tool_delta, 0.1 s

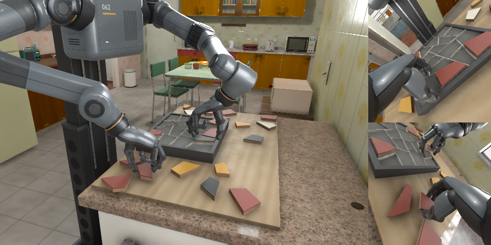R -104 377 631, 2 100 0, 97 -2 24, 34, tips 17 22 124, 26 72 125, 6 71 124, -13 40 63. L 79 343 784, 2 100 -1, 90 -2 -44, 63, tips 16 -7 124, 27 -87 125, 6 -87 125, -13 -40 66. Base. Camera 414, 1 36 93, 100 -2 0

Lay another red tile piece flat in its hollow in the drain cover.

R503504477500500497485t501513497i499492498m500493498r500500497 L517506484500500492497t501498500i500501500m500503500r500500500 B500500500
